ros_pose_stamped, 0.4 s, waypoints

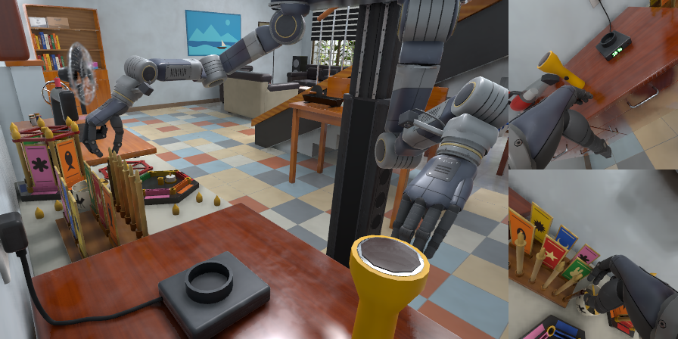R 639 -315 919, 5 0 -100, 100 1 5, 24, tips 15 27 124, 24 67 125, 6 67 125, -10 40 66, -21 39 60. L 350 379 894, 0 0 -100, -100 0 0, 96, tips 15 12 123, 21 -106 124, 4 -106 125, -13 -107 122, -28 -104 102. Base. Camera 829 547 1181, -59 -72 -37, -78 63 1
right_pose: {position: {x: 0.6386, y: -0.3151, z: 0.9185}, orientation: {x: 0.704, y: 0.710, z: 0.018, w: 0.020}}
right_gripper: {position: 0.0245}
right_thumb: {thumb_x: 0.0149, thumb_y: 0.0271, thumb_z: 0.1242}
right_index: {index_x: 0.0238, index_y: 0.0665, index_z: 0.1252}
right_middle: {middle_x: 0.0063, middle_y: 0.0666, middle_z: 0.1251}
right_ring: {ring_x: -0.0097, ring_y: 0.0402, ring_z: 0.0661}
right_little: {little_x: -0.0214, little_y: 0.0394, little_z: 0.0596}
left_pose: {position: {x: 0.3504, y: 0.3789, z: 0.8937}, orientation: {x: 0.707, y: -0.707, z: -0.001, w: 0.001}}
left_gripper: {position: 0.0960}
left_thumb: {thumb_x: 0.0151, thumb_y: 0.0120, thumb_z: 0.1231}
left_index: {index_x: 0.0211, index_y: -0.1057, index_z: 0.1242}
left_middle: {middle_x: 0.0040, middle_y: -0.1062, middle_z: 0.1253}
left_ring: {ring_x: -0.0125, ring_y: -0.1069, ring_z: 0.1215}
left_little: {little_x: -0.0281, little_y: -0.1044, little_z: 0.1022}
base: {forward: 0.0000, left: 0.0000, turn_left: 0.000}

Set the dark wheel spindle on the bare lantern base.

right_pose: {position: {x: 0.6356, y: -0.3176, z: 0.8900}, orientation: {x: 0.704, y: 0.710, z: 0.018, w: 0.018}}
right_thumb: {thumb_x: 0.0151, thumb_y: 0.0269, thumb_z: 0.1243}
right_index: {index_x: 0.0238, index_y: 0.0667, index_z: 0.1252}
right_middle: {middle_x: 0.0063, middle_y: 0.0662, middle_z: 0.1251}
right_ring: {ring_x: -0.0099, ring_y: 0.0401, ring_z: 0.0657}
right_little: {little_x: -0.0210, little_y: 0.0397, little_z: 0.0589}
left_pose: {position: {x: 0.3506, y: 0.3787, z: 0.8937}, orientation: {x: 0.707, y: -0.707, z: -0.001, w: 0.001}}
base: {forward: 0.0000, left: -0.0002, turn_left: 0.000}
